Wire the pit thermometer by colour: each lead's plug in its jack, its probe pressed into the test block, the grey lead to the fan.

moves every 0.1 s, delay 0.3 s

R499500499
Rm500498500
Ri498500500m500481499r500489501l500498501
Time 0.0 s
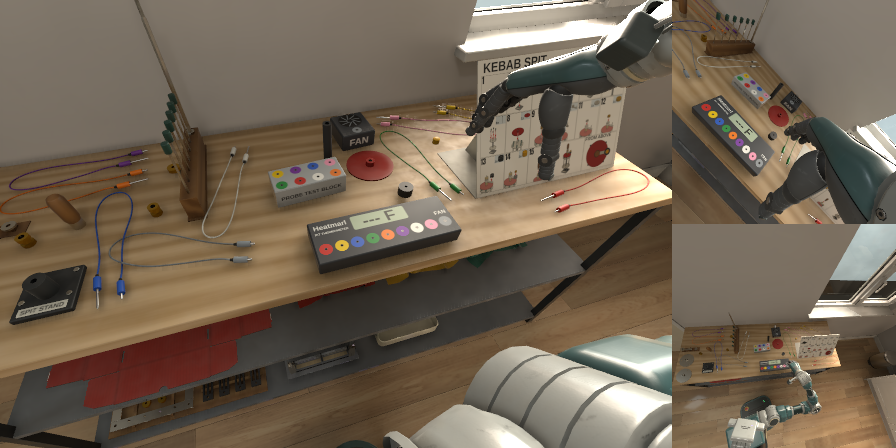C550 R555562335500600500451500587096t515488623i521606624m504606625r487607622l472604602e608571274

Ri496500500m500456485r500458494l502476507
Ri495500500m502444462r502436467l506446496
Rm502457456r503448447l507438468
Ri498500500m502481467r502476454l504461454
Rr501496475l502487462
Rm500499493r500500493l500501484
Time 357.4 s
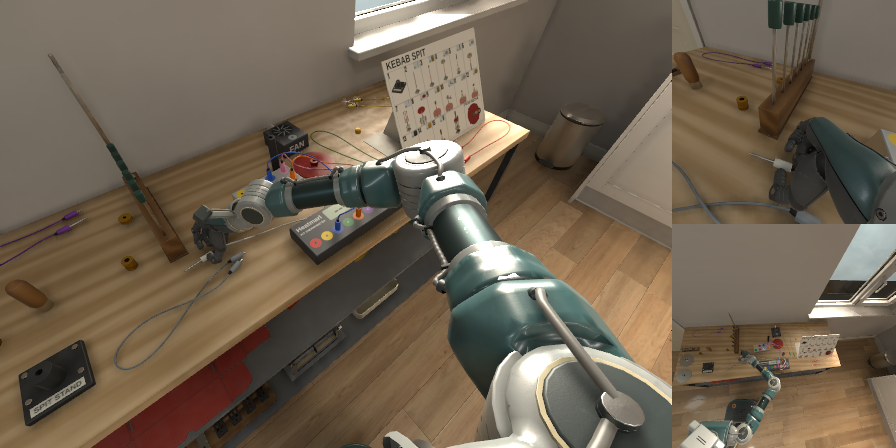C550 R420645351464585463429500570015t518526607i517568608m506543575r490540566l478539560e531575333

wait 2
R500501499
R500502499
R500504499
R500505498
R500506498
R500506498
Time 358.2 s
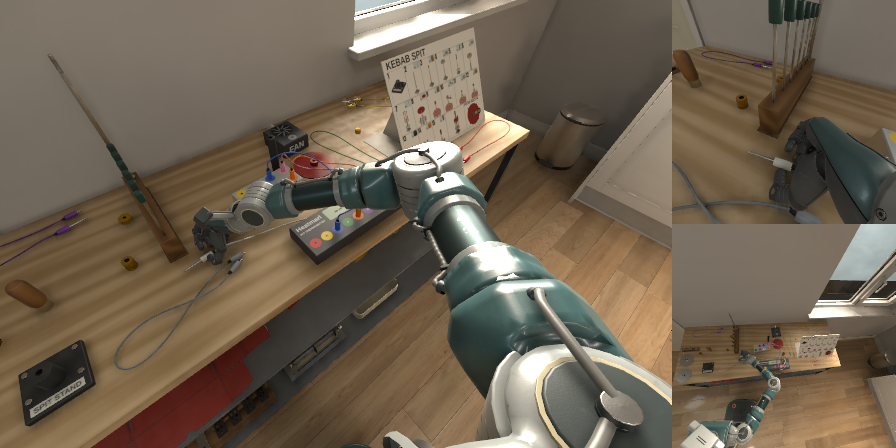C550 R420646351464586463429500570015t518526607i517568608m506543575r490540566l478539560e531576333

R500505499
R500505498
R500505498
R500499498t499500500
hold
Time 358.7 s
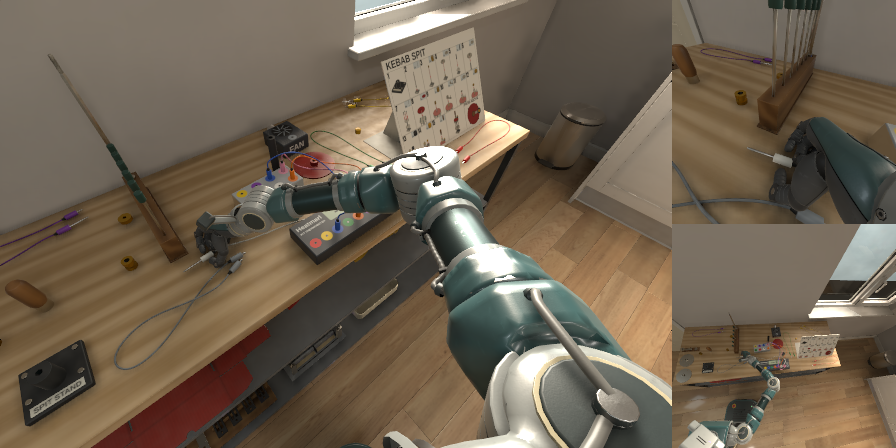C550 R420649351464586463429500570015t518526607i517568608m506543575r490540566l478539560e530578332

hold
hold
hold
hold
R500500498
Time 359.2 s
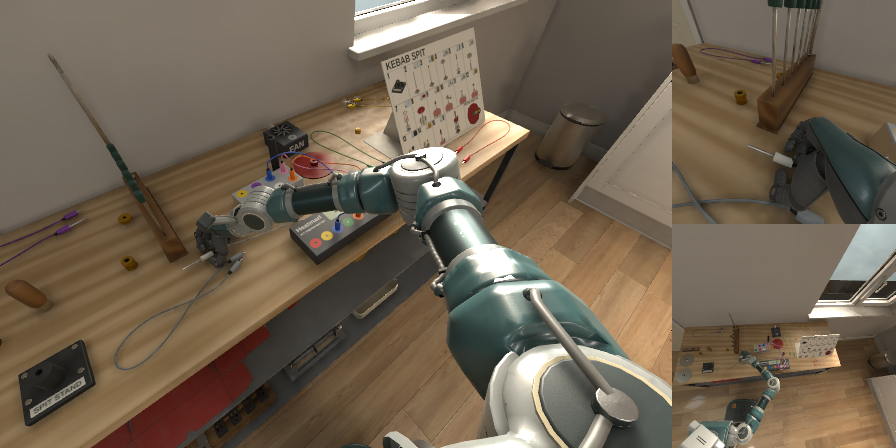C550 R420649351464586463429500570015t517526606i517568608m506543575r490540566l478539560e530578332

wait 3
R500501498
hold
R500502498
hold
Ri499500500
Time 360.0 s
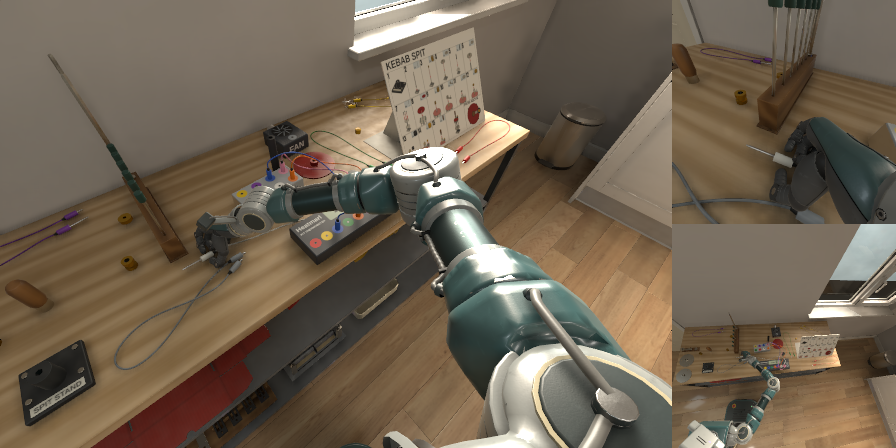C550 R420649351464586463429500570015t517526606i517568608m506543575r490540566l478539560e530578332

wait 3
Rt500505500i500495500
R500501498
hold
Ri501495500
Ri501495500
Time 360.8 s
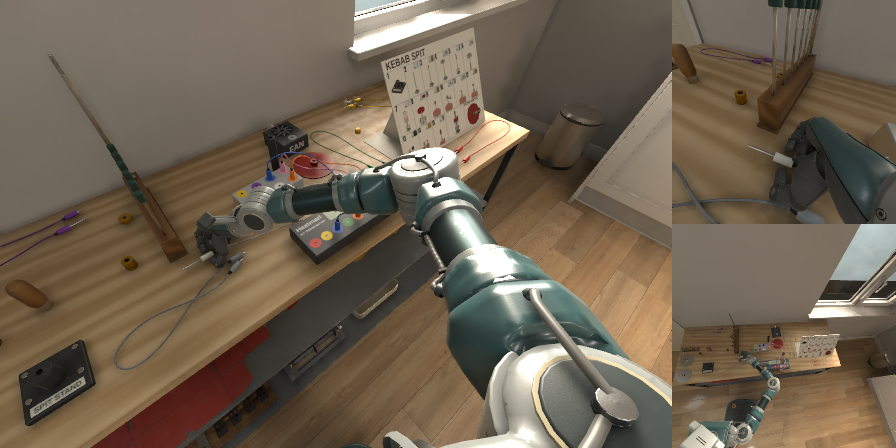C550 R420649351463586463429500570014t517526606i517567608m506543575r490540566l478539560e530578332

Rt500502500
Rt500503500i500495500
Rt500504500i500495500
Rt500504500
Rt500503499i501497499m500500499
